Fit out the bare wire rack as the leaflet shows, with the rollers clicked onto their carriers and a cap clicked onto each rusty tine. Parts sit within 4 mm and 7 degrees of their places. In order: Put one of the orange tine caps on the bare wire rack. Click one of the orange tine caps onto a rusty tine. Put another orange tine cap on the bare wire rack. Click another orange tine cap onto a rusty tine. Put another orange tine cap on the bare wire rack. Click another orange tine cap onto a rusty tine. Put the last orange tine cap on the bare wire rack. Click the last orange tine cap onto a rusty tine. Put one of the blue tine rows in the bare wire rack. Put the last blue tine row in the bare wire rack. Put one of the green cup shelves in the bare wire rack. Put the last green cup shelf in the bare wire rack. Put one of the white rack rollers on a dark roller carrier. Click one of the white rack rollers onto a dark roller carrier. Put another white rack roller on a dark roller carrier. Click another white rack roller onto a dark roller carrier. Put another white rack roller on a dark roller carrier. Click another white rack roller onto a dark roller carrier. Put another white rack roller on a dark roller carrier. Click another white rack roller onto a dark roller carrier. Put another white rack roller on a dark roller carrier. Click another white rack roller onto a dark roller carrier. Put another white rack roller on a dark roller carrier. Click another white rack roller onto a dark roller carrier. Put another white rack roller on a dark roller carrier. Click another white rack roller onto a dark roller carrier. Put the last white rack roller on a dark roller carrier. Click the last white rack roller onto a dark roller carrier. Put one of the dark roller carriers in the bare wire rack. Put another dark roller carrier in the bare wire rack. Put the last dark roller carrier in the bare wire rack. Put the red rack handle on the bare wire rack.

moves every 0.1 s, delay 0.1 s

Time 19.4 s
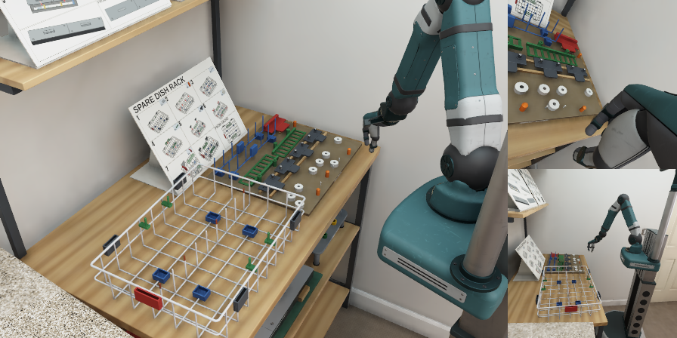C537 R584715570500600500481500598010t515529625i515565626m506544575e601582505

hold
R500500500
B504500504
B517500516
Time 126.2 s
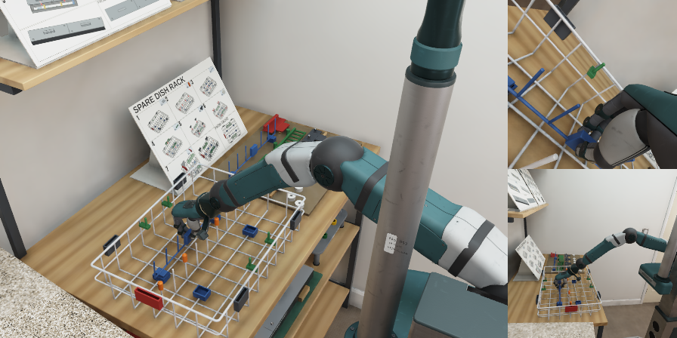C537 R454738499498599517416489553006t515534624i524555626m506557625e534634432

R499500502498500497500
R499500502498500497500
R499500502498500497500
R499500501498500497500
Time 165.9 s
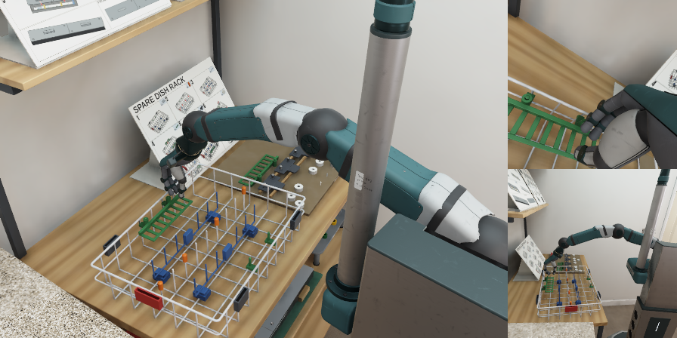C537 R449716517507598482434519573017t515531624i523563625m507563625e531632454

R546500526489527500500
R547501524489528500500
R548500521489528500500
R548500520489528499500
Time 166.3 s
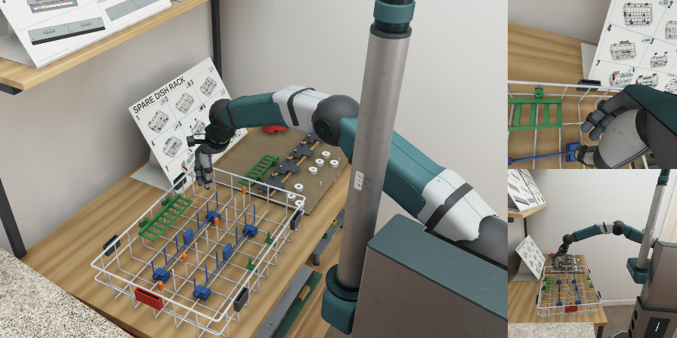C537 R467716527496594465466532589017t515531624i523563625m507563625e538628460

R548501518490528499500
R548501517490528499500
R548500515491528499500
R547500514491528499500
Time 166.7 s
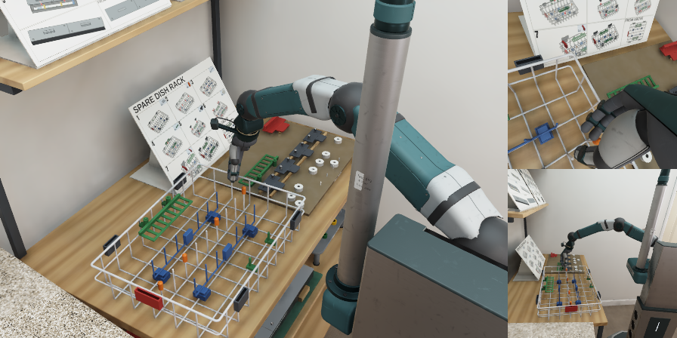C537 R486716534481588456503545589017t515531624i523563625m507563625e547624464

R547500511491528498500
R548501509491528498500
R548500508492528498500
R547500506492528498500
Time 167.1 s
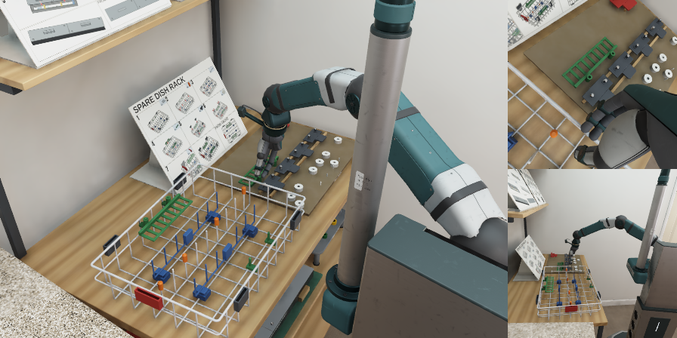C537 R504716538464583457538555574017t515531624i523563625m507563625e555620468

R546501504492528497500
R546501503492528497500
R546500501492529497500
R545500499493529496500
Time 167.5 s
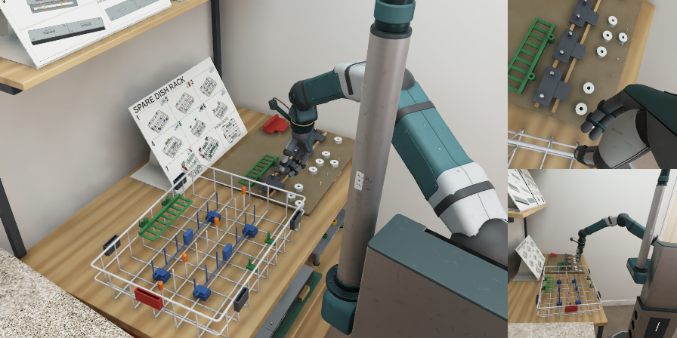C537 R523716541451580465565560546017t515531624i523563625m507563625e563617470

R544500498493528496500
R543500497493528495500
R543500495492528495500
R542500493492528495500
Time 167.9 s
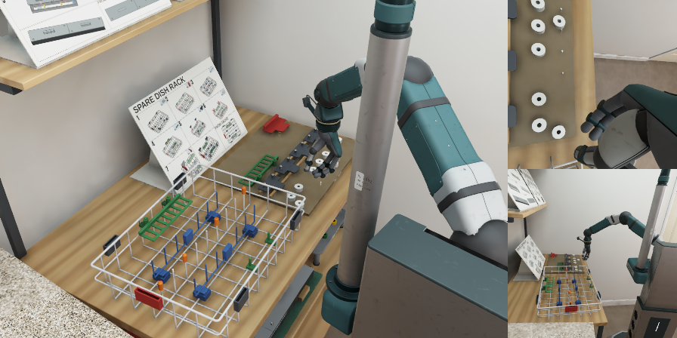C537 R541717541444580479580559510017t515531624i523563625m507563625e571614471

R540500492493528494500
R537500492493527494500
R532500492494523494500
R525500493495518495500
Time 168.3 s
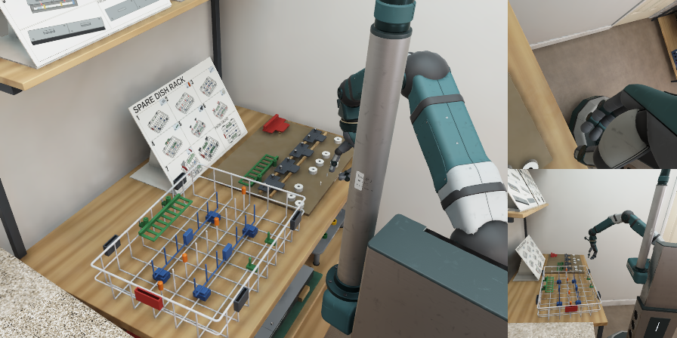C537 R558717538445583494581551471017t515531624i523563625m507563625e578612472

R513499495497510497500
hold
R499500500
hold
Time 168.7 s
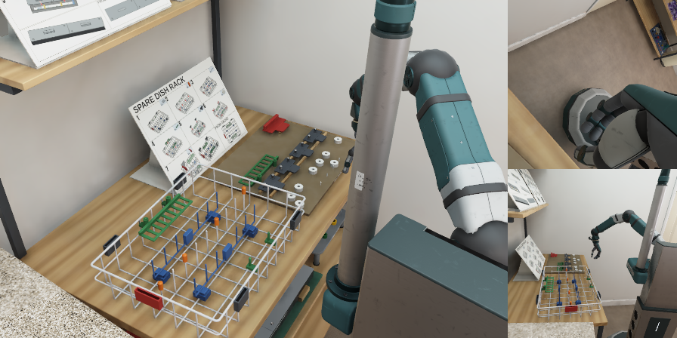C537 R566717537448585499577546455017t515531624i523563625m507563625e581611472

hold
hold
B502500502
B507500510
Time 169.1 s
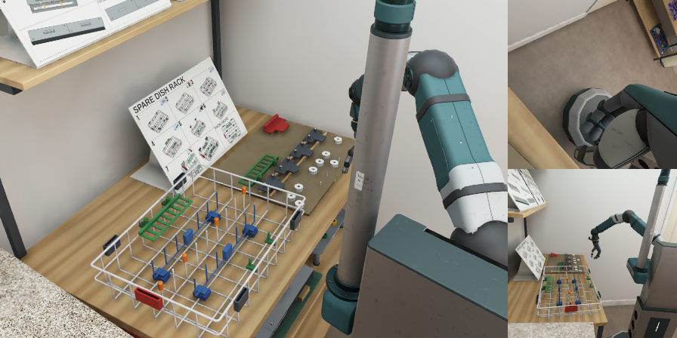C537 R565717537448585499577546455017t515531624i523563625m507563625e581611472

B514500521
R500500500 B523501533
R499500500 B531501544
B538502553
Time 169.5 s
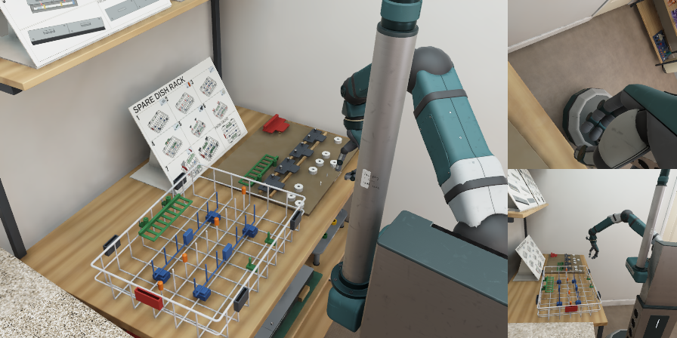C537 R559717540448585496580546461017t515531624i523563625m507563625e580611476

B543502561
B549503569
R499500500 B553504575
B557504580
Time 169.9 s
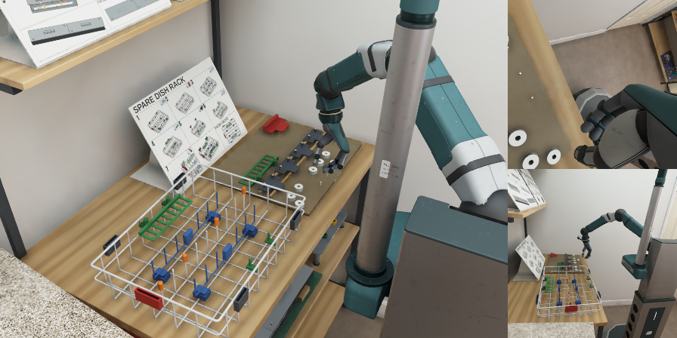C537 R543716548450585486585546476017t515531624i523563625m507563625e576611488

B558504581
B559505583
B559505584
B558505580
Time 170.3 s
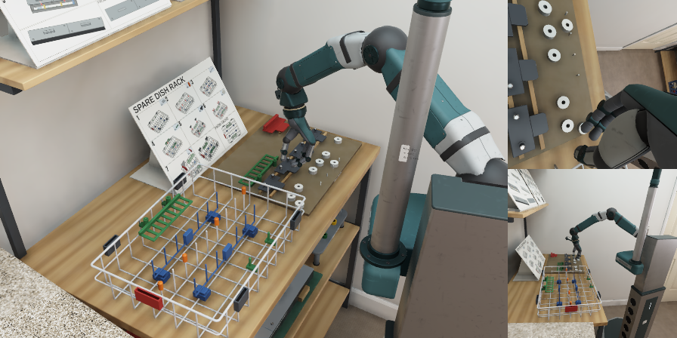C537 R520717554455585475589546497017t515531624i523563625m507563625e566611503

B555504576
B551504571
B547503564
B541503557
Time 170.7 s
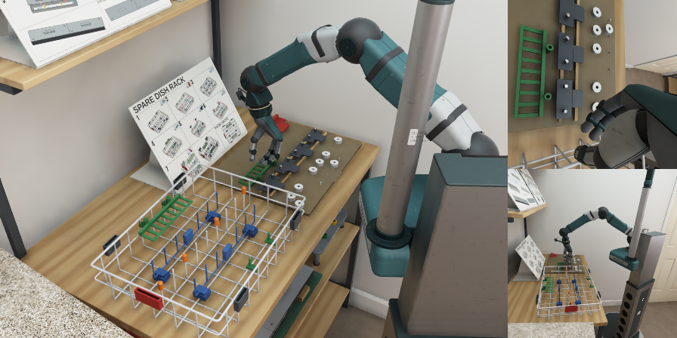C537 R499717555461585465587546516017t515531624i523563625m507563625e555611515

B535502547
R501500500 B527502537
B519501526
B511501516
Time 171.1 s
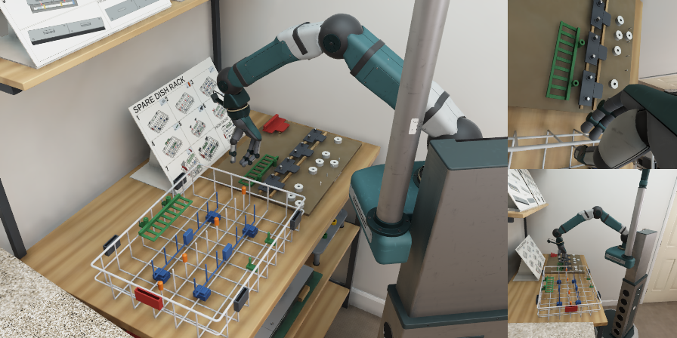C537 R486717553466585461584546527017t515531624i523563625m507563625e546611521

R502499501
R501499501
hold
hold
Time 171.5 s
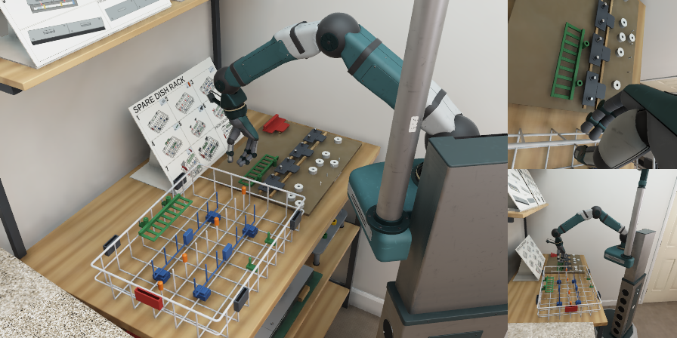C537 R485717554466585460584546528017t515531624i523563625m507563625e544611523

hold
hold
hold
hold
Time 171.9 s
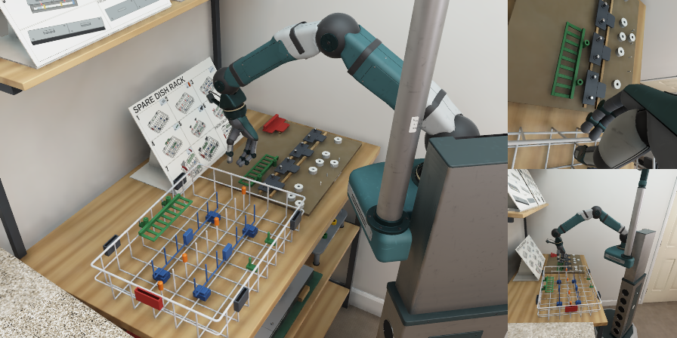C537 R485717553467585460584546529017t515531624i523563625m507563625e544611523

hold
R505505508500508497500
R510510515501515494500
R514515521501521491500
R516516523501524490500
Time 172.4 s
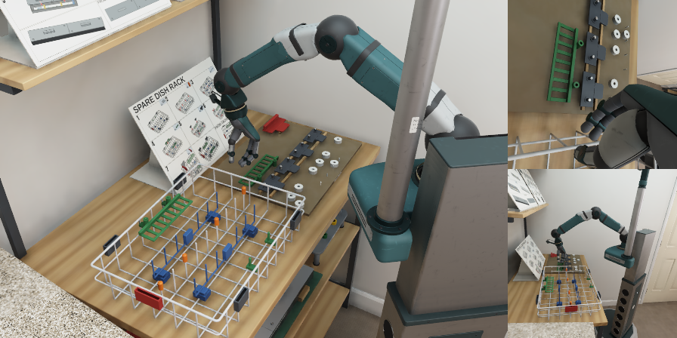C537 R486719556466587464588543520017t515531624i523563625m507563625e544613525

R518517524502525489500
R518517524502525489500
R518518523502524488500
R518518523503524488500
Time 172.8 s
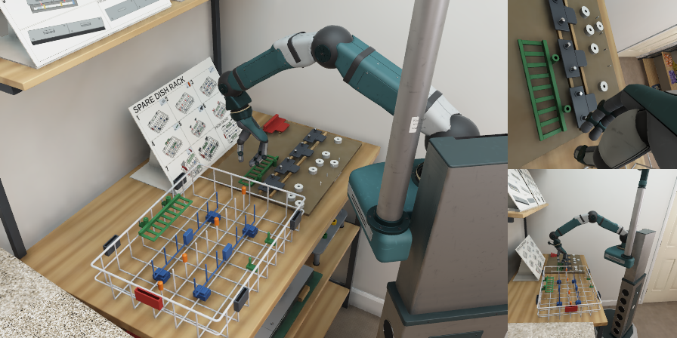C537 R494726567470593477595528489017t515531624i523563625m507563625e543623532

R518517521503523488500
R518516520503522488500
R515514517502519489500
R512511513502515491500
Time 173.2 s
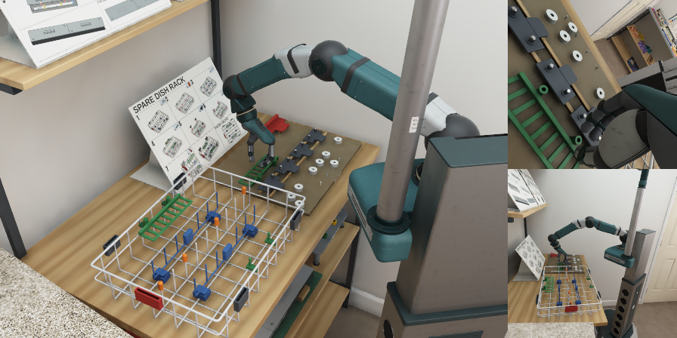C537 R502733576481598489590513458017t515531624i523563625m507563625e544635539

R507507507501508495500
R503503502501503498500
hold
hold
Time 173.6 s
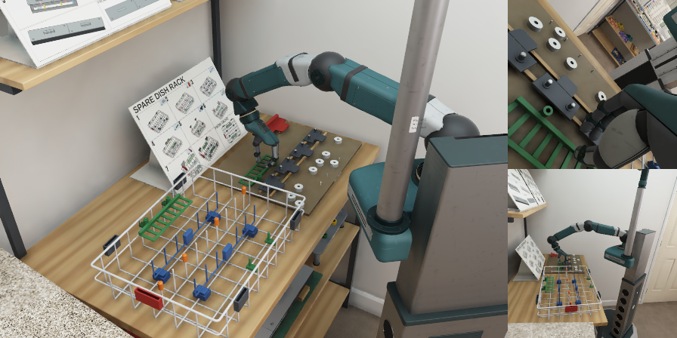C537 R506736580488599493584506446017t515531624i523563625m507563625e544642542

hold
hold
R500508501500499501500
R500517502
R499520503
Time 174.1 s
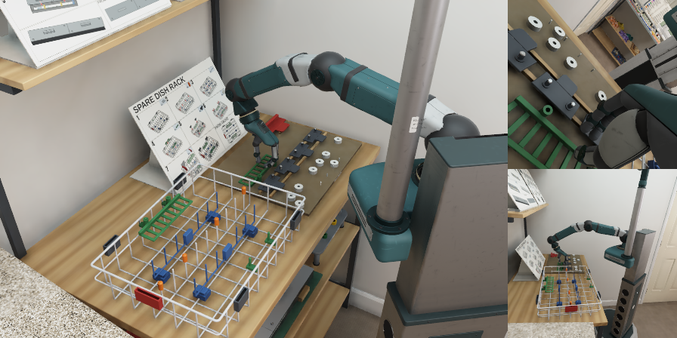C537 R505737580487599493584507446017t515531624i523563625m507563625e544642542

R497517503
R496513503500499500500
R495509503
R496504502
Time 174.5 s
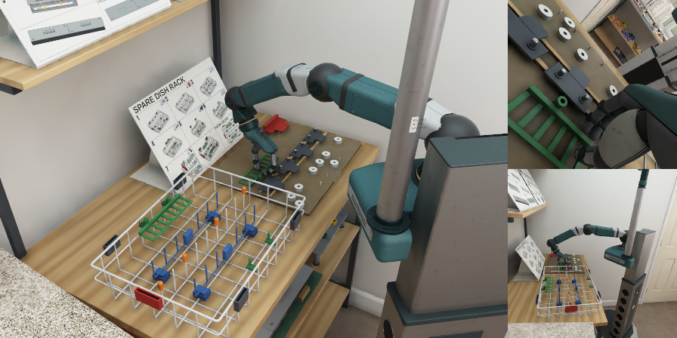C537 R504744581487599493584507447017t515531624i523563625m507563625e543651543

hold
hold
hold
Rt500504500i500495500m500495500
R501502501
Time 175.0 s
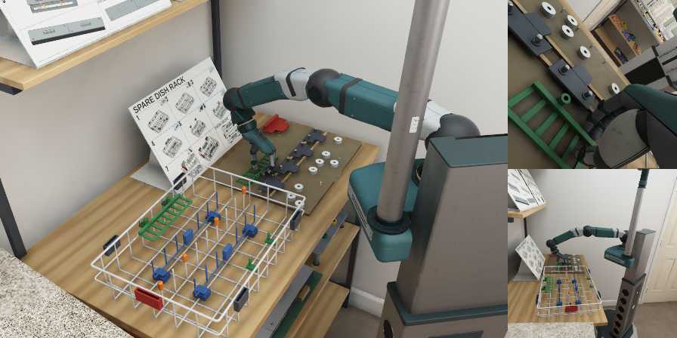C537 R503745582487599493585507447017t515531624i523564625m507563625e543653542

Rt500504500i500494500m500495500
Rt500504500i500494500m500495500
Ri500494500m500495500
Rt500504500i500494500m500494500
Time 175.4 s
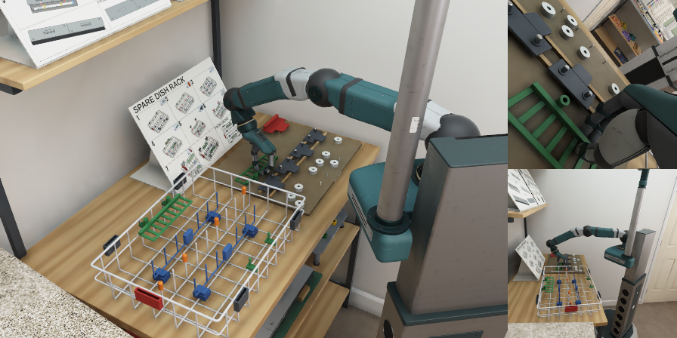C537 R503745582487599493585507447008t515535624i524559626m507558625e543653542

Rt500501499i500498499m500499499
R500502501500500500500t501506498i499497498m499498498
Rt501512496i499495497m499496497
Rt501514495i499494497m499495497
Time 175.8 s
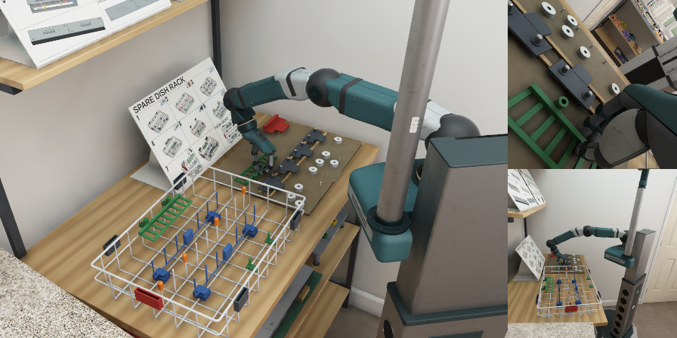C537 R503745582487599493585507447005t515535624i524555626m506555625e543653542

Ri499494498
hold
Rt501512496
hold
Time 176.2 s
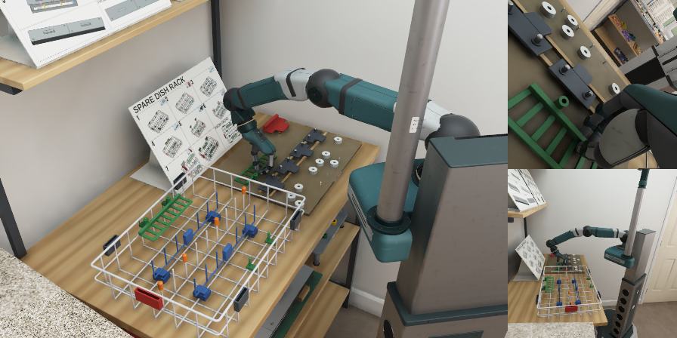C537 R503745582487599493585507447003t515537624i524555625m506555625e543654542

hold
R501500500
R501499500
hold
hold
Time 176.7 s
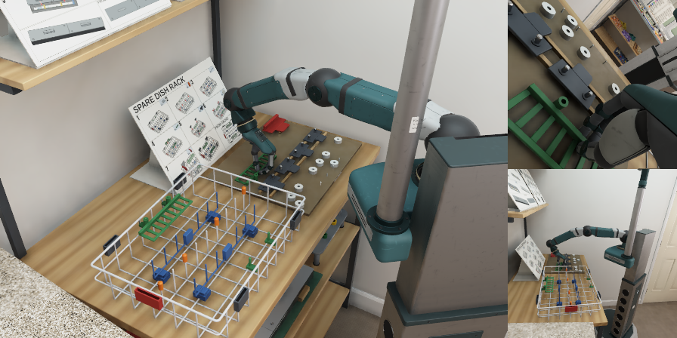C537 R503745582487599493585507447003t515537624i524555625m506555625e543653542

hold
R500490500
R500480500
R500474500
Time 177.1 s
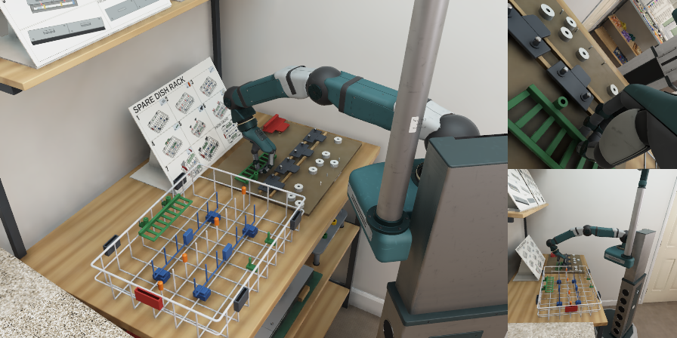C537 R503742582487599493585507447003t515537624i524555625m506555625e543652542

R501477500
R500485500
hold
hold
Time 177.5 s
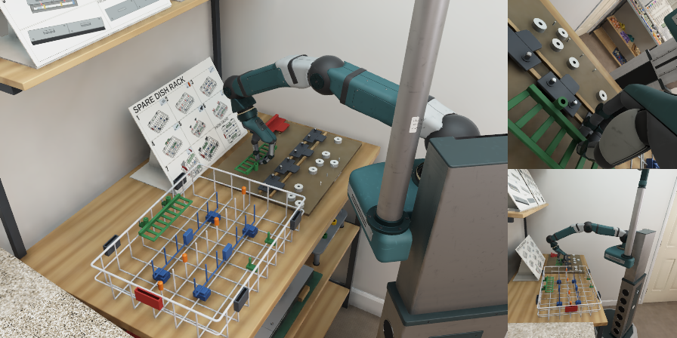C537 R503735582487599493585507447003t515537624i524555625m506555625e544644542

hold
R493488492500498500500
R485476483500495500500
R478467474500493500500
R476467470500492500500
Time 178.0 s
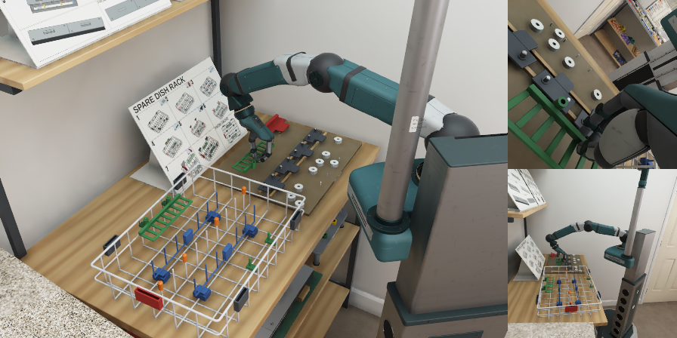C537 R500730579487599492586507450003t515537624i524555625m506555625e542641540

R474470467500491500500
R473475464500491500500
R473482460500490500500
R474487457500490500500
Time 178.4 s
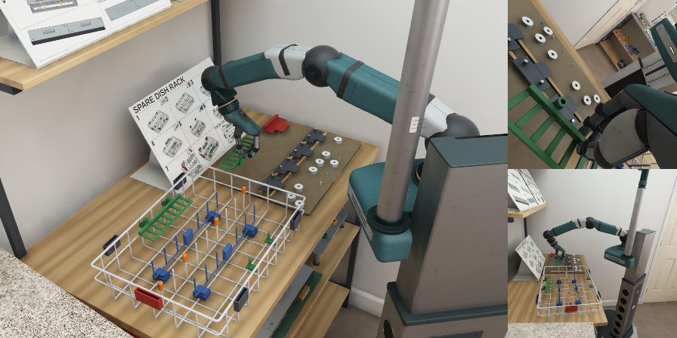C537 R490718565488599491592507461003t515537624i524555625m506555625e538633530

R476494456499490499500
R478497458499490500500
R482500463500491500500
R486500471500493500500t502512496i498493497m500495498
